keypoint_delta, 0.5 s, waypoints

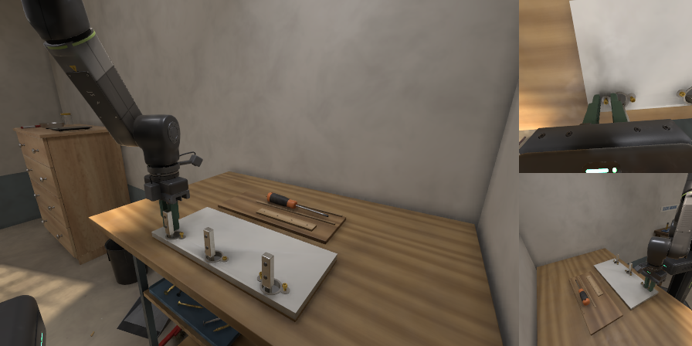R -221 283 526, 0 100 0, 80 0 -60, 18. Base. Camera 1120, 0 28 96, 100 1 0

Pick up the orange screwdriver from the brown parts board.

R518476521499501500499501500 B500500500
